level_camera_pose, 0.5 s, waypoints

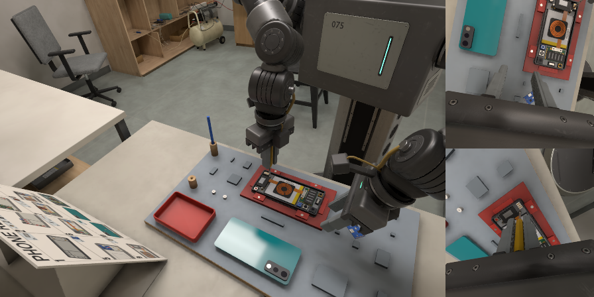R 72 465 476, 0 100 0, 80 0 59, 14. L 169 451 297, -40 88 25, 54 0 84, 42. Camera 552, -7 65 76, 99 10 0
R518616369500600500580500559014 L542613324460588525554500584042

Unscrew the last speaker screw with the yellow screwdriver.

R518617368500600500470500595000
